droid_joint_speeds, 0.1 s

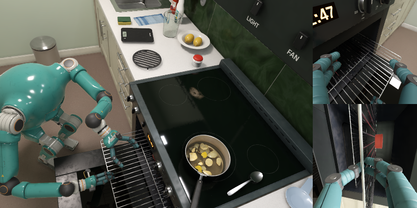R joints 48 49 -5 101 93 -31 -49, 658 -183 542, 67 71 -22, 15 17 97, 0, tips 0 -10 145, 12 8 146, -12 7 146. L joints 127 12 -39 68 15 -90 140, 743 -140 799, 82 -10 -57, -14 -99 -2, 104, tips 0 61 146, 12 -60 147, -12 -60 147. Torso joints 126. Camera 975 -590 1764, -18 63 -75, 92 38 10

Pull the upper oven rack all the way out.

[-0.12, 0.03, 0.08, 0.07, 0.07, -0.01, -0.05, 1.00, 0.000, 0.000, 0.000, 0.000, 0.000, 0.000, 0.000, 0.000, 0.000, 0.00, 0.00, 0.00, 0.00, 0.00, 0.00, 0.00, 0.17, 0.000, 0.000, 0.000, 0.000, 0.000, 0.000, 0.000, 0.000, 0.000, 0.000]
